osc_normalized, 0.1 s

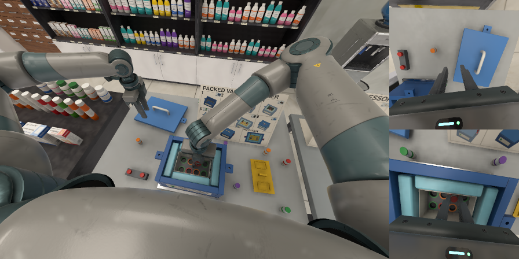R 330 34 85, 1 0 -100, -1 -100 0, 23. L 500 339 178, 0 0 -100, 99 16 0, 40. Base. Camera 124 15 694, 52 9 -85, 18 -98 0

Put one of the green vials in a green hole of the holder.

[-0.005, 0.003, 0.065, 0.000, 0.000, 0.000, 0.45, -0.017, -0.043, -0.019, -0.001, 0.000, -0.070, 0.44, 0.000, 0.000, 0.000]
